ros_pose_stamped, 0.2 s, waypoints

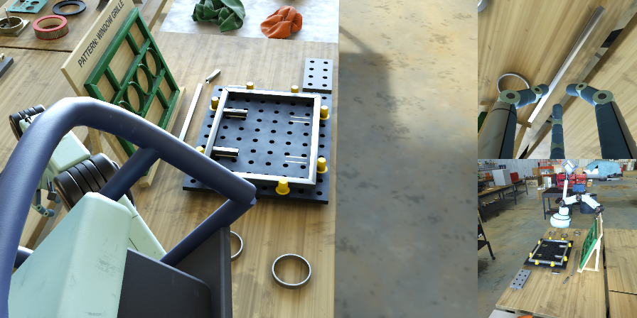R 468 -478 119, -1 0 -100, 100 -1 -1, 34, tips 0 -25 147, 21 12 146, -22 13 147. Base. Camera -110 381 1098, 11 -74 -67, -99 -14 -1
pose: {position: {x: 0.4677, y: -0.4780, z: 0.1186}, orientation: {x: -0.709, y: -0.705, z: 0.002, w: 0.003}}
gripper: {position: 0.0337}
thumb: {thumb_x: 0.0000, thumb_y: -0.0247, thumb_z: 0.1465}
index: {index_x: 0.0214, index_y: 0.0123, index_z: 0.1464}
middle: {middle_x: -0.0218, middle_y: 0.0127, middle_z: 0.1465}
base: {forward: 0.0000, left: 0.0000, turn_left: 0.000}

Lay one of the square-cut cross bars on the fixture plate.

pose: {position: {x: 0.4645, y: -0.4772, z: 0.1208}, orientation: {x: -0.709, y: -0.705, z: 0.001, w: 0.001}}
gripper: {position: 0.0338}
thumb: {thumb_x: 0.0000, thumb_y: -0.0245, thumb_z: 0.1465}
index: {index_x: 0.0210, index_y: 0.0126, index_z: 0.1466}
middle: {middle_x: -0.0218, middle_y: 0.0128, middle_z: 0.1465}
base: {forward: 0.0163, left: -0.0051, turn_left: 0.000}
